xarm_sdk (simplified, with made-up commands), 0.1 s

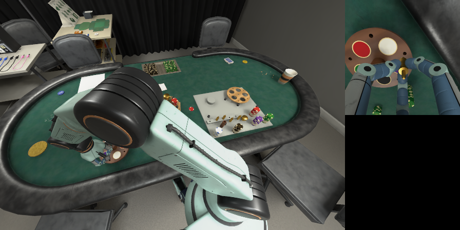R 332 423 868, -1 -1 -100, -15 99 -1, 9, tips 0 -11 145, 12 7 146, -11 6 146. Base. Camera 39 179 1477, 51 -25 -83, -44 -90 0
arm.set_servo_cartesian([332.4, 422.8, 868.5, -179.6, -0.8, -171.4])
arm.set_gripper_position(53)
arm.move_thumb(0.0, -11.0, 145.1)
arm.move_index(12.1, 6.6, 145.6)
arm.move_middle(-10.6, 6.4, 145.6)
base.move(0.0, 0.0, 0.0)

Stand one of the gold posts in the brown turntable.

arm.set_servo_cartesian([333.2, 429.1, 854.5, -179.9, -0.6, -171.3])
arm.set_gripper_position(107)
arm.move_thumb(0.0, 10.5, 131.5)
arm.move_index(-17.9, -9.4, 122.6)
arm.move_middle(18.3, -8.7, 122.6)
base.move(0.1, -0.1, 0.0)
